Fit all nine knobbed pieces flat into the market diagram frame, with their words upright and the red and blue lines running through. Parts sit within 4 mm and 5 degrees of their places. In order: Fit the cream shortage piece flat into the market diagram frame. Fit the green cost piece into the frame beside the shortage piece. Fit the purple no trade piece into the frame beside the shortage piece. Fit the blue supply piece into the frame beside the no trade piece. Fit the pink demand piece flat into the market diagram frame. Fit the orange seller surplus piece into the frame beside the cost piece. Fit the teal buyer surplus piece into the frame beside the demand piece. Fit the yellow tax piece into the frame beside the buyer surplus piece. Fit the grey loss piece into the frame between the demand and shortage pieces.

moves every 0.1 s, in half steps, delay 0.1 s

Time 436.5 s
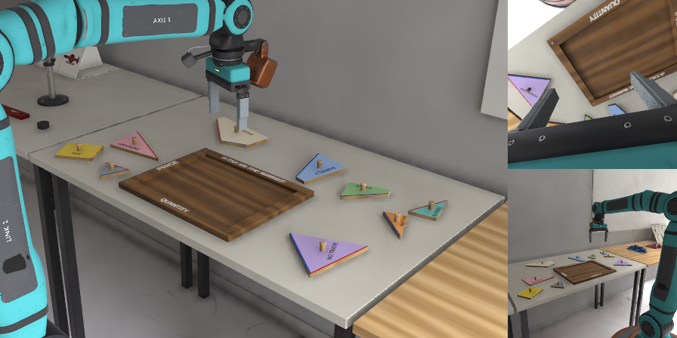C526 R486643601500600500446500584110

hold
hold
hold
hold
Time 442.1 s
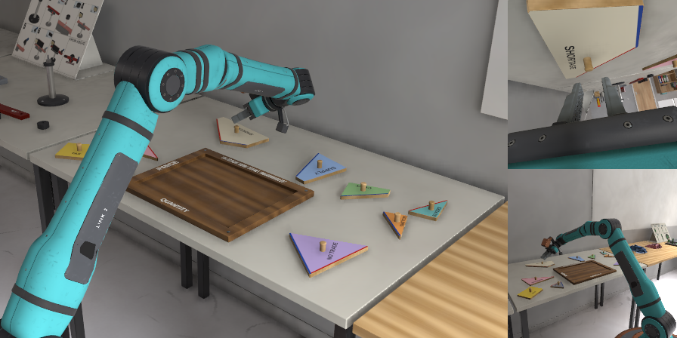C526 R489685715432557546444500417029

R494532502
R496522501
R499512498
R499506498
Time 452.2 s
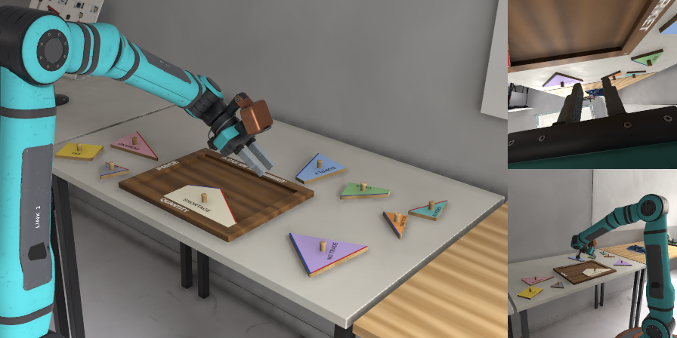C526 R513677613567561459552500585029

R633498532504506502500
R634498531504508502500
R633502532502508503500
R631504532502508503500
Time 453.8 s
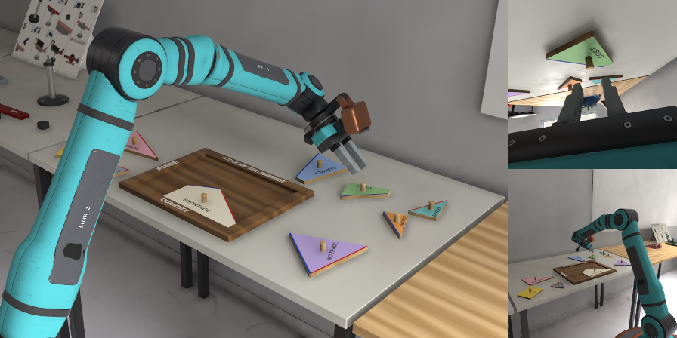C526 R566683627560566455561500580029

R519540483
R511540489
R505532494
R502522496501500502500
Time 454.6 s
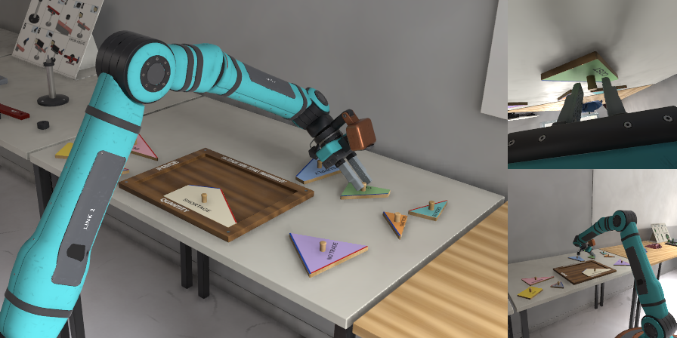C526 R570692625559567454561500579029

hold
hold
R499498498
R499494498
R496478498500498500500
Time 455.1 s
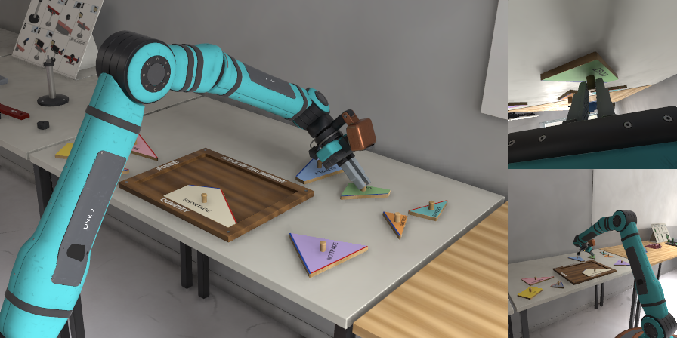C526 R570692625559566454561500579012

R493456498500496500500
R478432497500486500500
R460418497502476499500
R444426498502464499500
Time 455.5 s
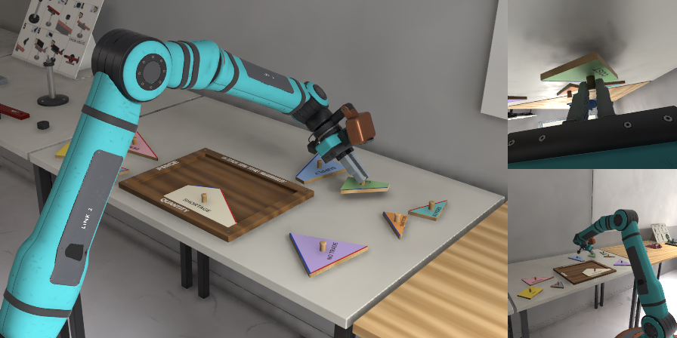C526 R568687625560566456559501581012

R434448498502458499500
R430474499500454500500
R428488500500454500500
R428494499500454500500
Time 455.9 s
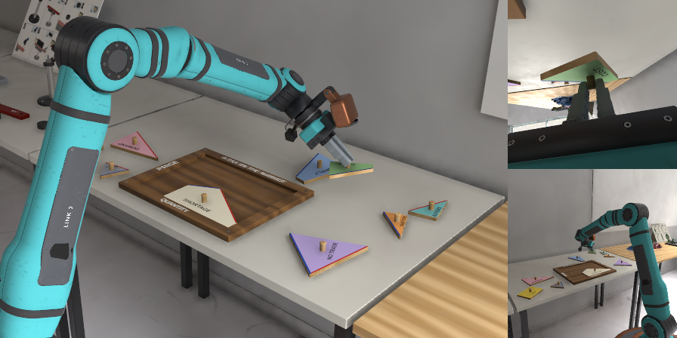C526 R558677625569566471538500592012

R428496499503454501500
R427498498502452501500
R427498499502452502500
R428498500500452500500
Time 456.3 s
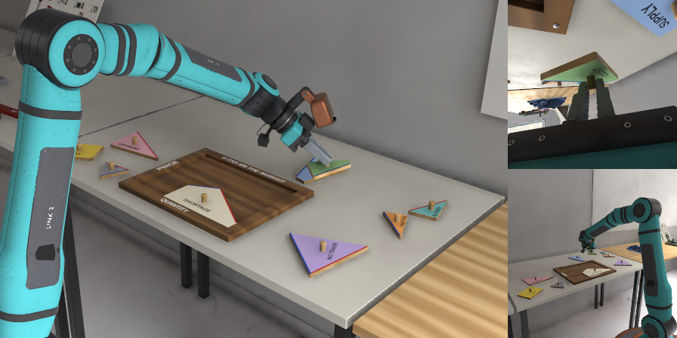C526 R545676625575566492511500599012

R428496498500454500500
R428496497500454500500
R426496498502454502500
R427498499502452502500
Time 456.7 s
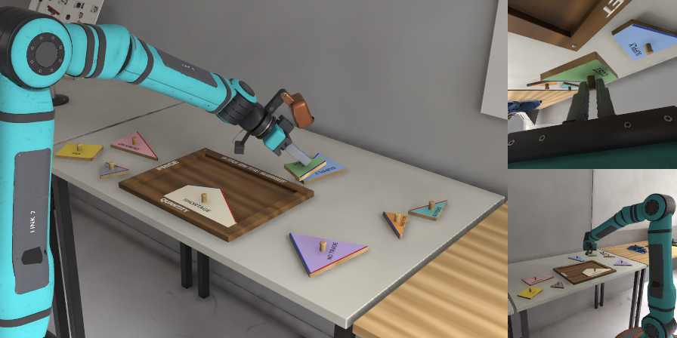C526 R532676625574566513482501598012

R428498500501454504500
R429496499498454506500
R431496499498456506500
R436496499497458505500
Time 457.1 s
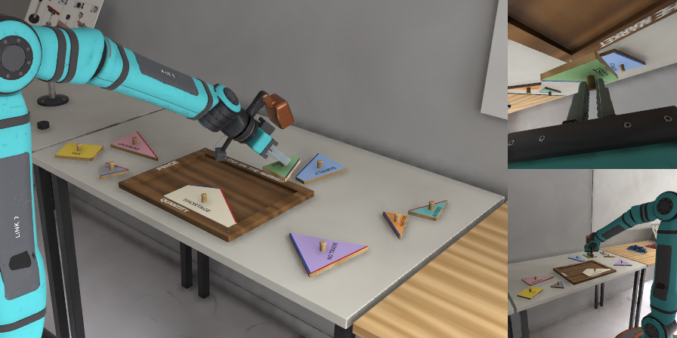C526 R520676625566567533455500589012

R440494499500462504500
R444496500499464504500
R447496500499466502500
R450496499499468502500
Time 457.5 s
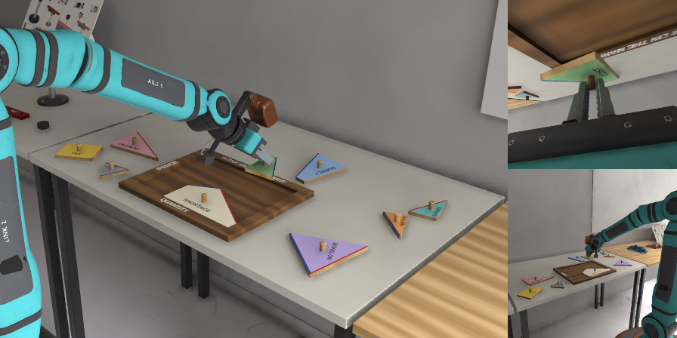C526 R509676625555570547435500576012

R450498500500468500500
R449498499503468500500
R448498500503466500500
R443498499504464499500
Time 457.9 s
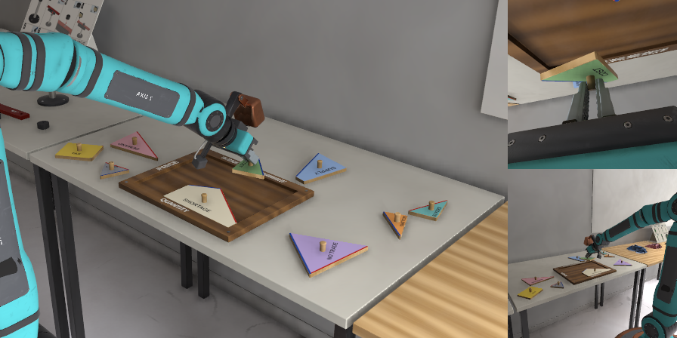C526 R500676625544570556421500562012

R438500499503462498500
R433498499505458497500
R429498500505454497500
R427496499506452499500
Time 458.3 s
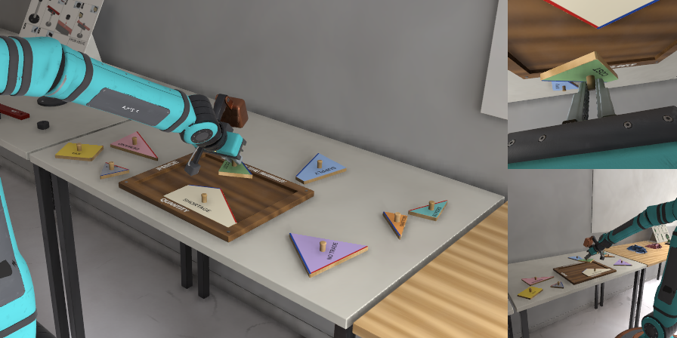C526 R490676625531568566410500543012

R426498498504452500500
R426498497502452501500
R426498499500452500500
R425498499500452500500
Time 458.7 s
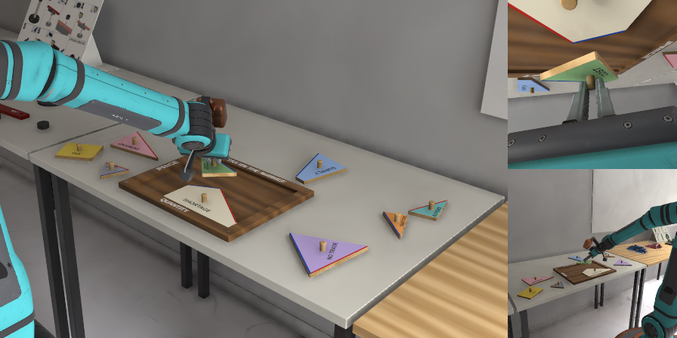C526 R477676625512566574401500515012

R424498498500452500500
R424498499500452502500
R424498497500452502500
R426502498500452502500
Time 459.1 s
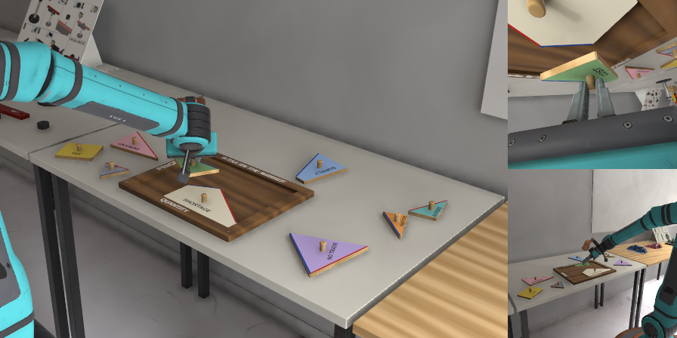C526 R464676625491566575401501487012

R427510497500452502500
R432522497499456502500
R442534496500462500500
R458542497498472499500
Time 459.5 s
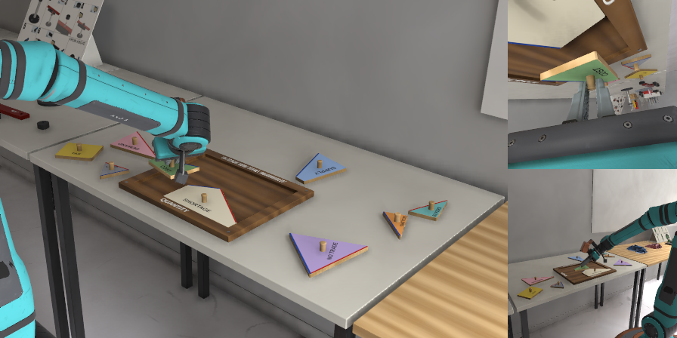C526 R451678625470566569408501460012

R471544496497482501500
R485534498499490502500
R492522498
R497510498500498500500
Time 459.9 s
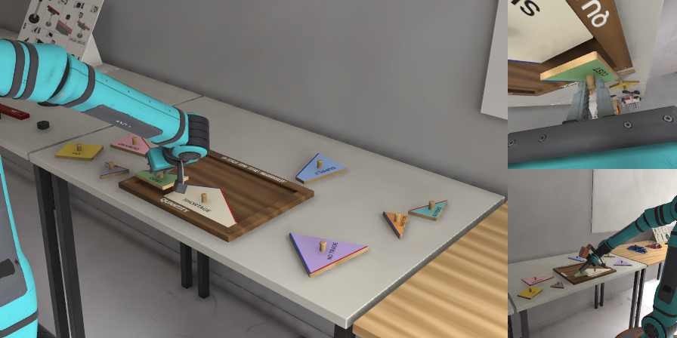C526 R445685625461566564415500448012

hold
hold
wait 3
R500498500
hold
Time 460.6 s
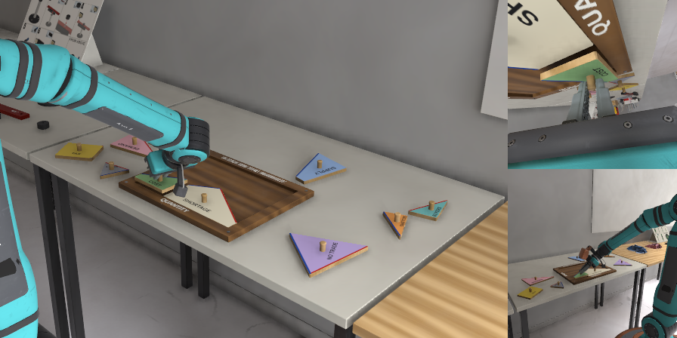C526 R445687625460566564415500447012

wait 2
R498498499
R498500499
hold
R498502499
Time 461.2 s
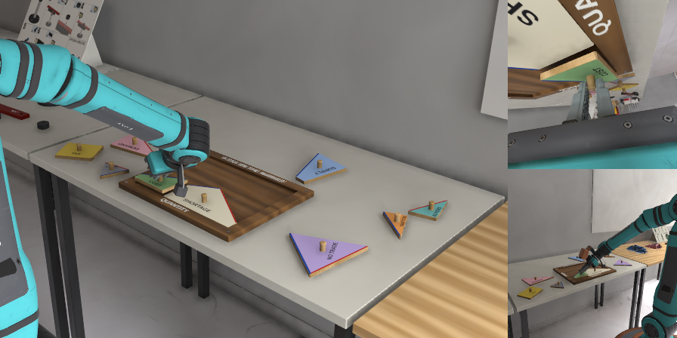C526 R445687625460566564415500447012

R498504499
R499506497
R501508498
R499510497
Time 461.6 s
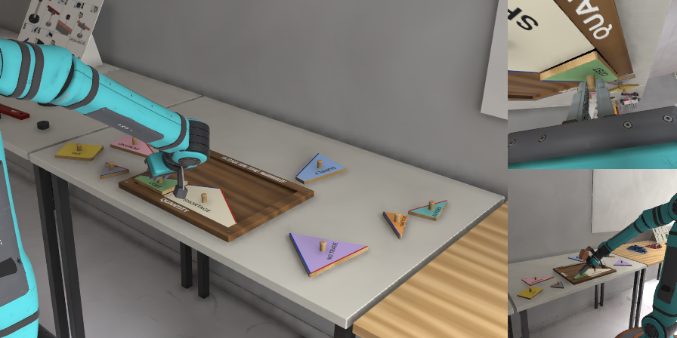C526 R445688625460566564415500447012

R498510499
R496508500
R494504499
R495502497
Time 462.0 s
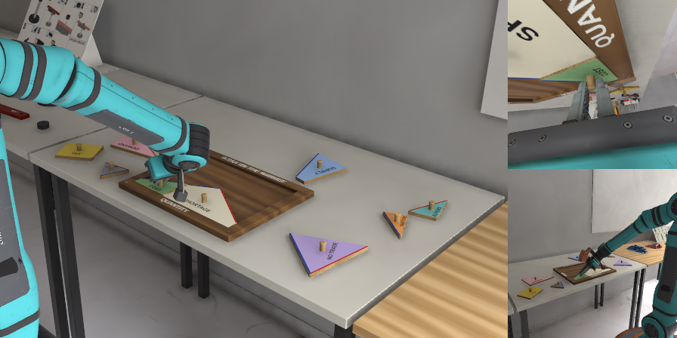C526 R445690625460566564415500447012

R494502499500500500518
R496502500500500500500
hold
hold
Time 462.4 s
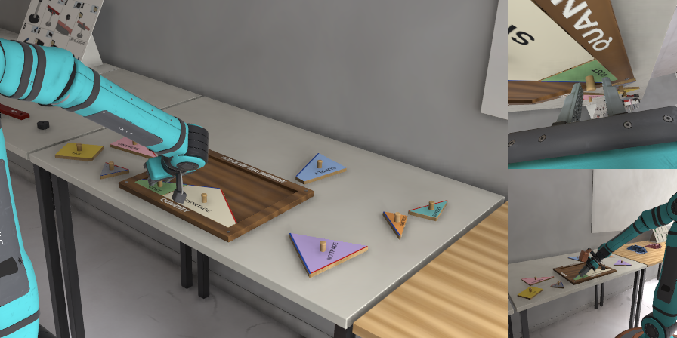C526 R444691625461566564415500448030

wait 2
R503478495
R508458491500502500500
R526438476500506500500
R547430461502510501500
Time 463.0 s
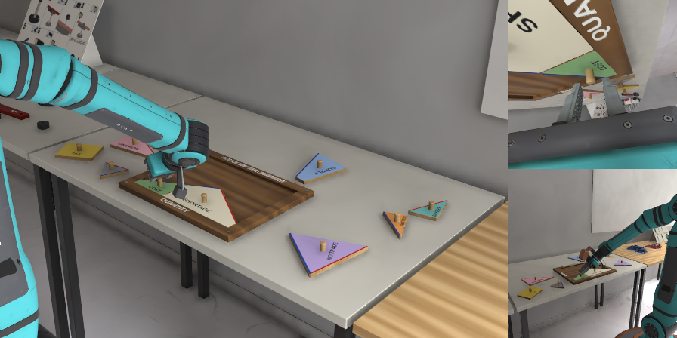C526 R445687624461566564415500448030

R573442444502516501500
R591462430502520501500
R602484421502522501500
R607494417502522501500
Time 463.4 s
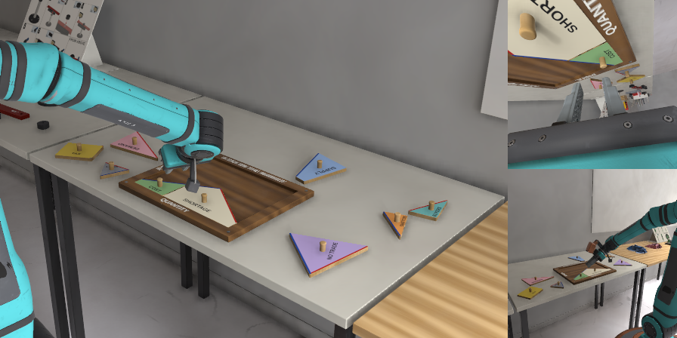C526 R458678614467565568410500457030

R609498416503522499500
R609500416503522499500
R610500416502522501500
R610500416500524500500
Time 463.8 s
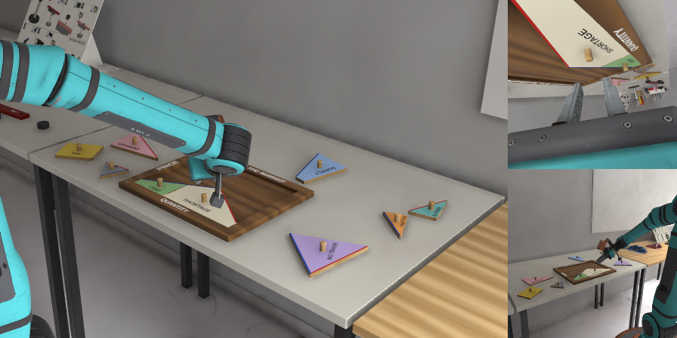C526 R478677600476563573405500469030

R608500416500524500500
R608500416501524498500
R608500416502522500500
R610500416502522500500
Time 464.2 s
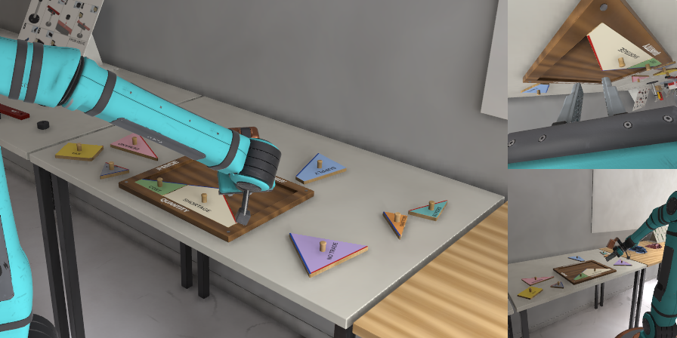C526 R497678585486563577402500482030

R609500415502524500500
R610500416500524498500
R611502416500524498500
R609506418502522498500
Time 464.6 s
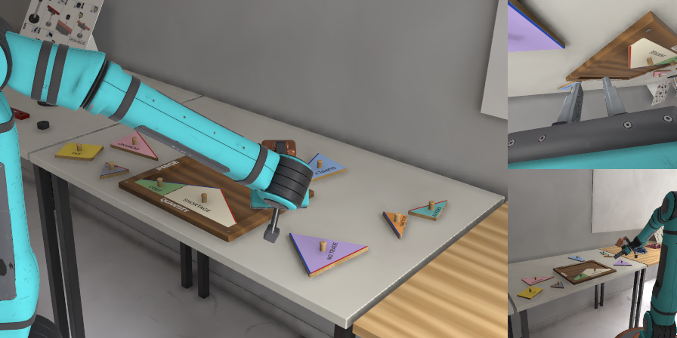C526 R516677570497562579400500496030

R598512424502520500500
R585516435502518500500
R564518450500516500500
R548518465500512498500
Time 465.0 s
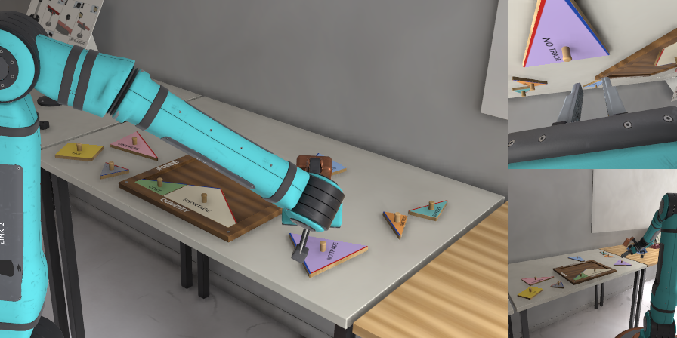C526 R533680557506560580400499508030

R526516480
R513514489
hold
hold
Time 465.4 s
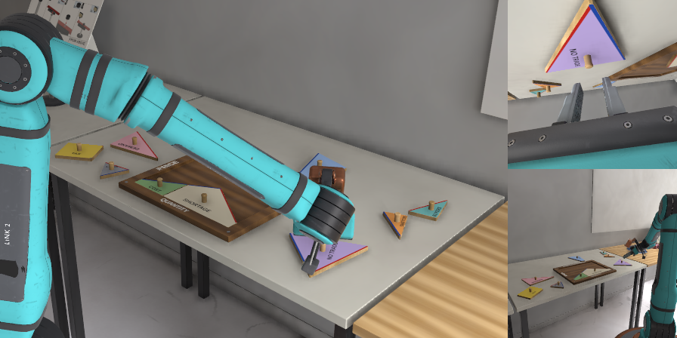C526 R538683553509560579401500511030

hold
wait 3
R496498502
hold
hold
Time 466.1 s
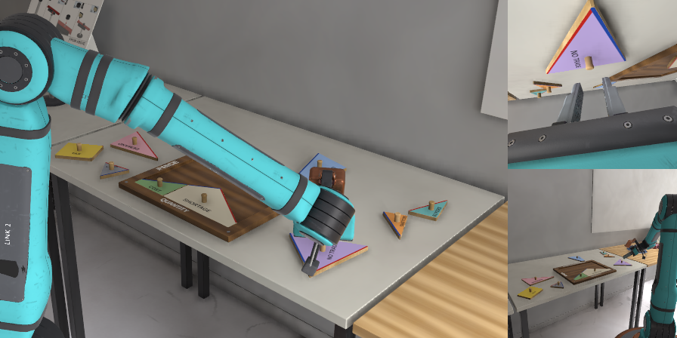C526 R538683553509560579401500511030

hold
R499512512
R501526524
R501538526500502500500
R500538518
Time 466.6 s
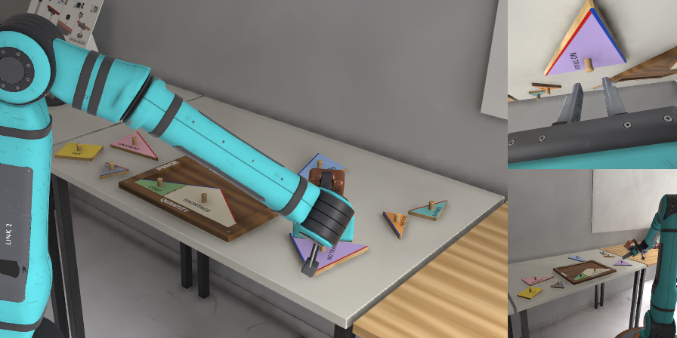C526 R538685555509560579401500511030

R499530508
R496522502
R498512500
hold
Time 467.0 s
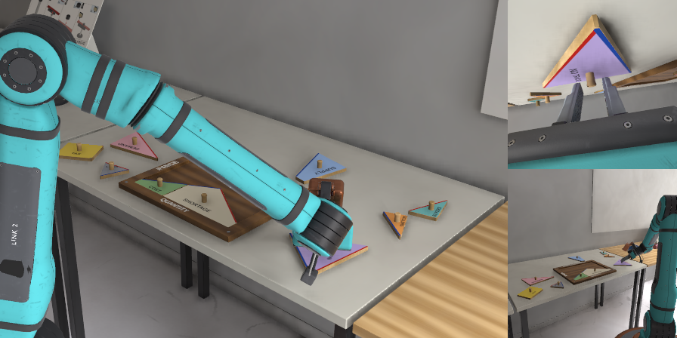C526 R539691557510560579401500512030

R498500500
R498498500500500500470
hold
hold
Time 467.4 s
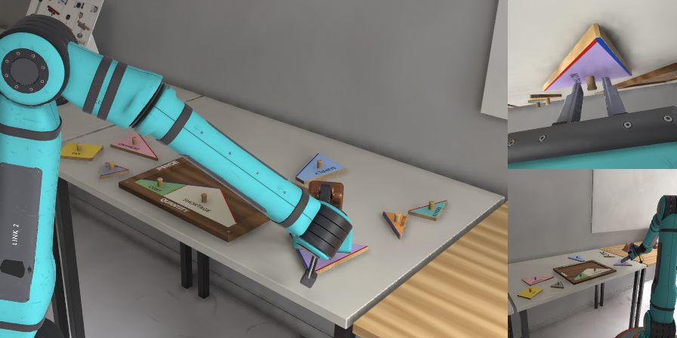C526 R539692557510560579401500512030

hold
R498494500
R496478502
R495456505500504500500
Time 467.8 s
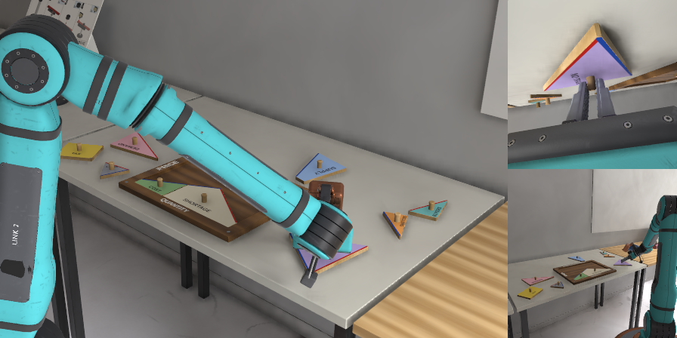C526 R539692557510560579401500512012

R488434514500516500500
R479422523500528500500
R473430533500538498500
R469448537500544498500
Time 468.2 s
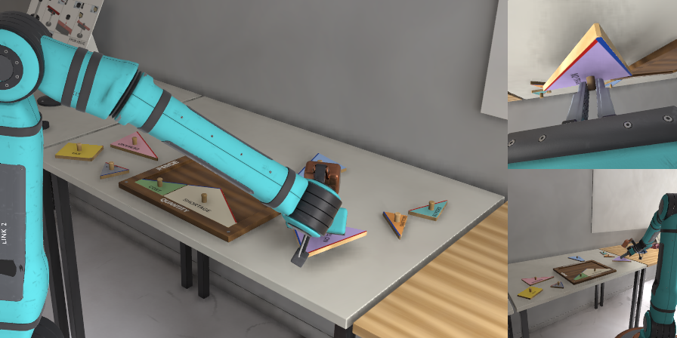C526 R537681560518561577403499523012

R469470539500546500500
R467484541500546500500
R467492540500548500500
R466494540498548501500
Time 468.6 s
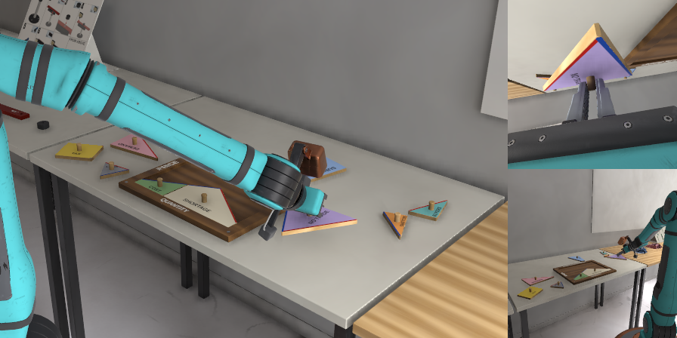C526 R532676567538561569413499549012

R466496537495546503500
R470494537492542506500
R476492530492536506500
R481490526494530505500
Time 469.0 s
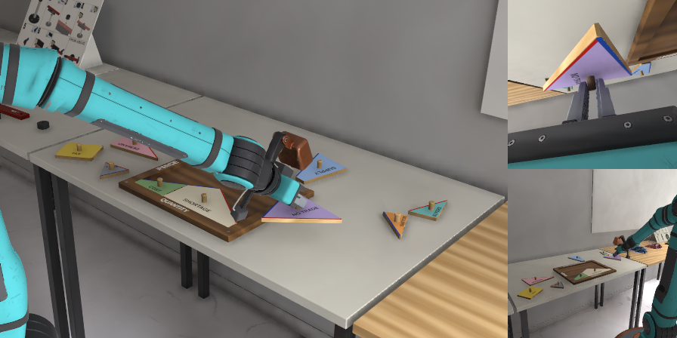C526 R526676574554565554429499571012

R484490520494524506500
R484492518495522506500
R485492516496520505500
R485494516496520505500
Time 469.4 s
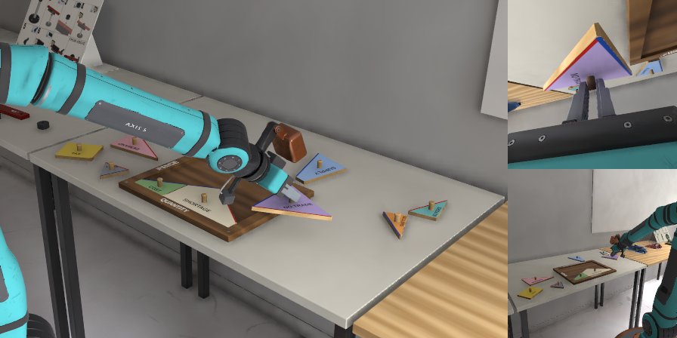C526 R524675578559568543441500581012

R486494517498520503500
R486496517499520502500
R486498515501520498500
R485500514502520497500
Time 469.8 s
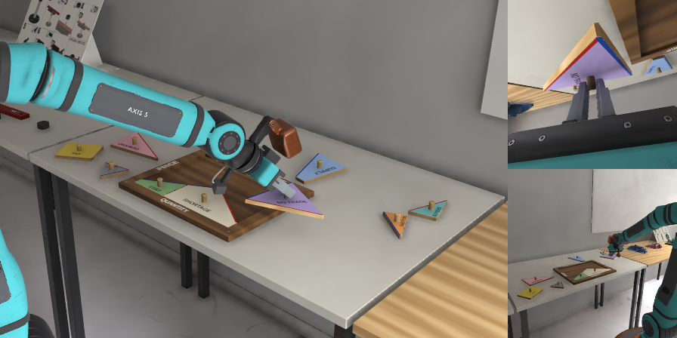C526 R521675581562570535451500587012

R485502515503520495500
R485500517504520493500
R485502517504522491500
R483502519504524491500
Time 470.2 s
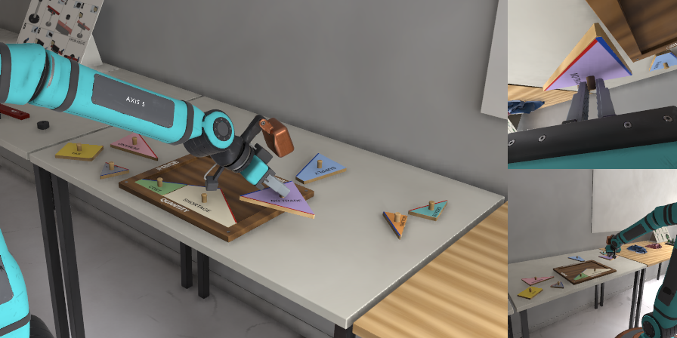C526 R519675584568567528462500593012

R478504524504530491500
R475502529504536489500
R471500535503542490500
R470498538502546492500
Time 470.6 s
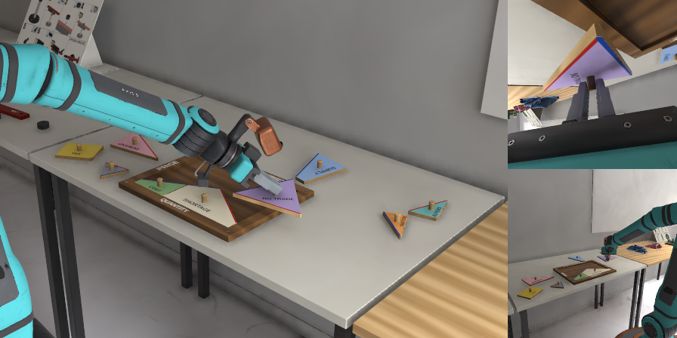C526 R515676588576563515480500598012

R467498539501548496500
R466498539500548498500
R467498539500548500500
R468500538500548500500
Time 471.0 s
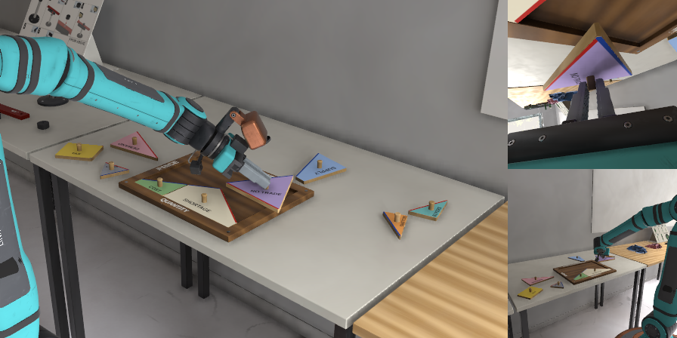C526 R510676595579560493509499600012

R469506538498548500500
R467514537498546500500
R470524535499542502500
R474532528501538502500
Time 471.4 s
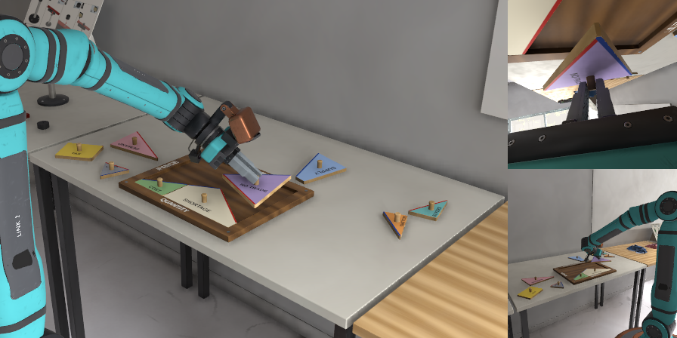C526 R504678602575560471536500593012

R481540521501528502500
R487542513500520500500
R492534507
R497522502500506500500
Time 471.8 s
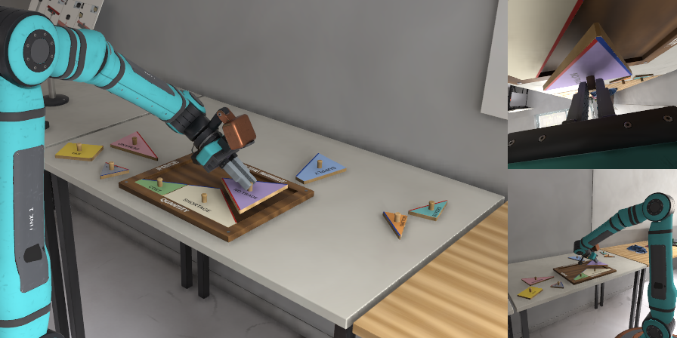C526 R501685606569560459551500586012

R499508498501502502500
hold
hold
hold
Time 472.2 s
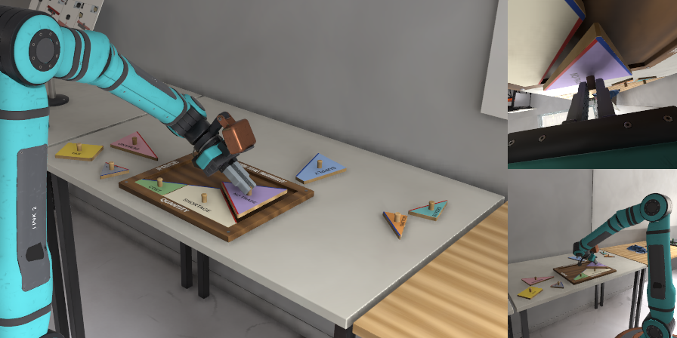C526 R501687606568561458553500585012

hold
hold
R501498494
hold
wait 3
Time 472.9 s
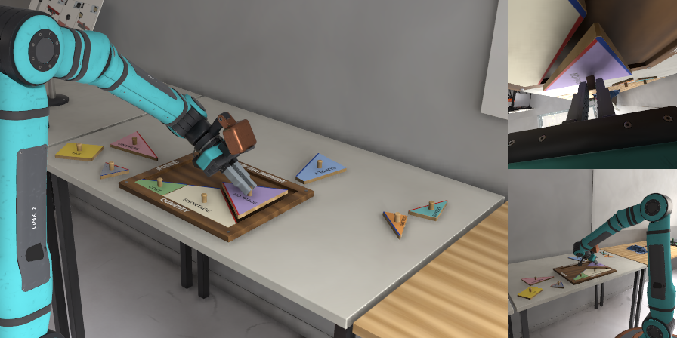C526 R501687606568561458552500585012

R499498498
R499500498499502498500
R499504498
R500508500
R501510497
R499510494
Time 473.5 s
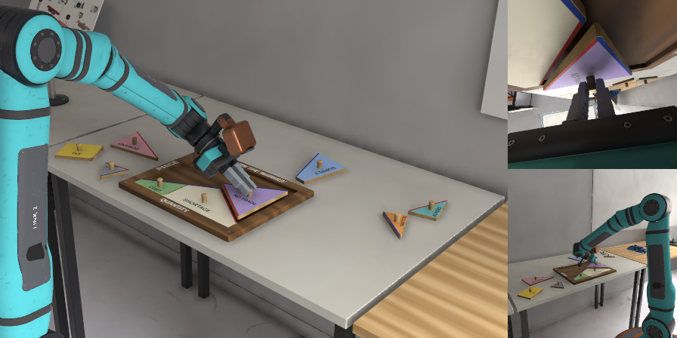C526 R501688606568560457553500585012

R499508491
R498506489
R499504491
R500502493
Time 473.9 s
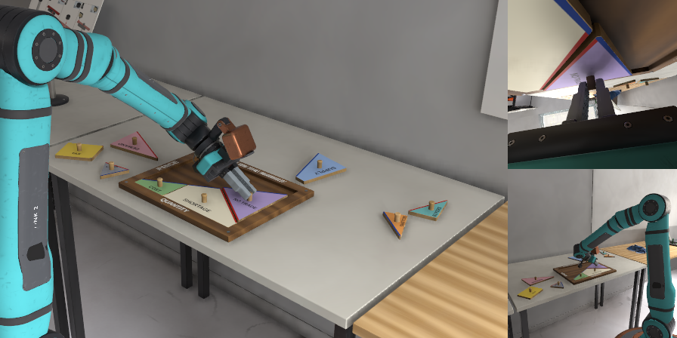C526 R501690605568560457553500585012

R500502496500500500517
hold
hold
hold
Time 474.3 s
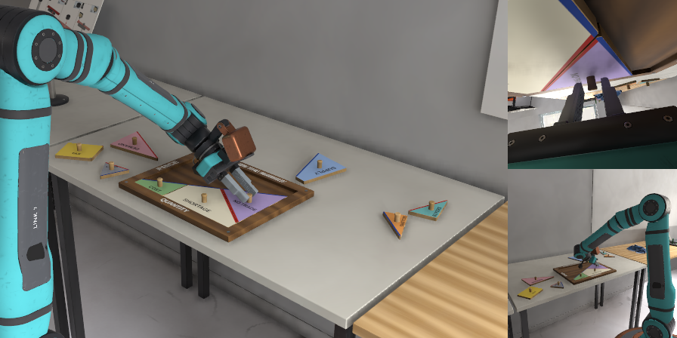C526 R501691605568560457553500585029

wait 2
R503480501
R506460506500498500500
R518438522500492500500
R533430541500486500500
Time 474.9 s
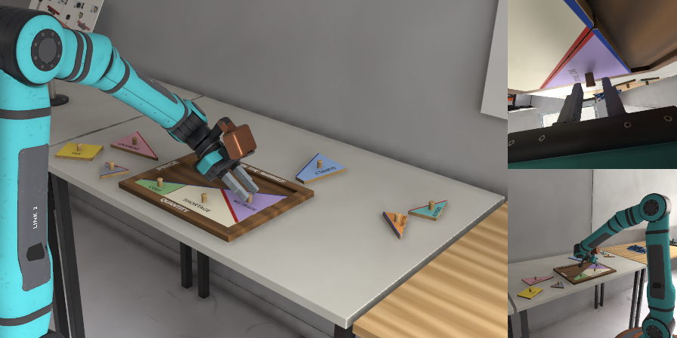C526 R501688605568560458553500585029

R552442567500478500500
R568460586500472500500
R578480599501468497500
R582490603501466497500
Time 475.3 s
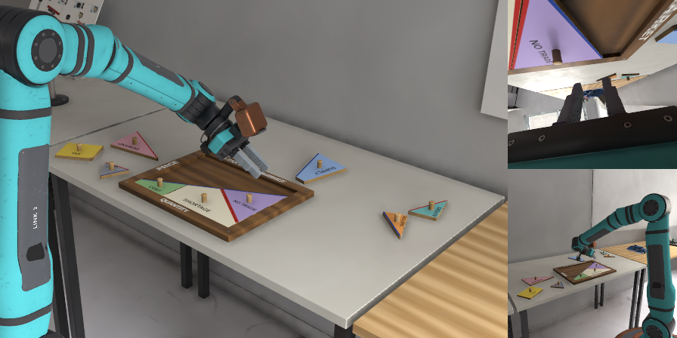C526 R509679615572560465543501590029

R582496602501466497500
R582498602501464497500
R581500603502464499500
R579502602502464500500
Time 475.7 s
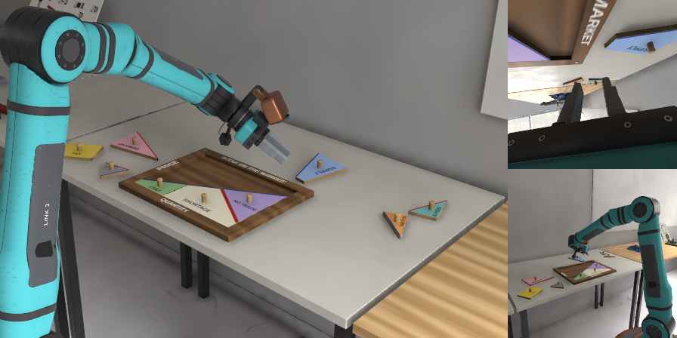C526 R524678634578560480524501597029

R573508592502468498500
R561512578502472498500
R548516560502478498500
R534516542502484500500
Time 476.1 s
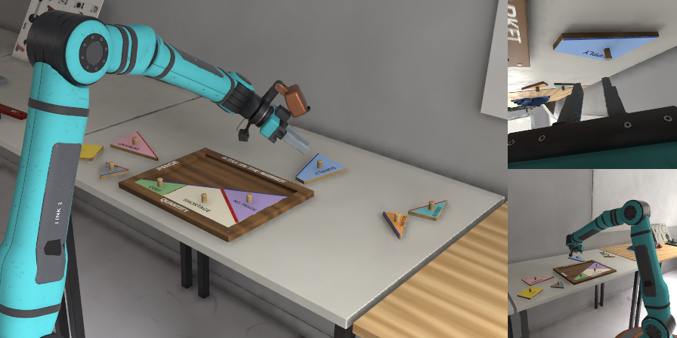C526 R537679651580560495505501600029

R520516524
R510510512
hold
R500500500
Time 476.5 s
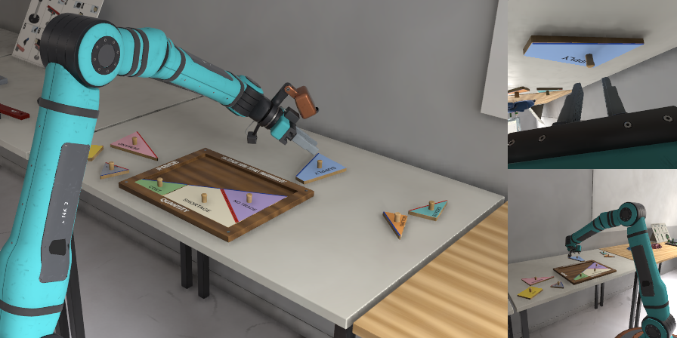C526 R541682657580560501498500600029

hold
hold
R512512498500498498500
R522528498
R524540499
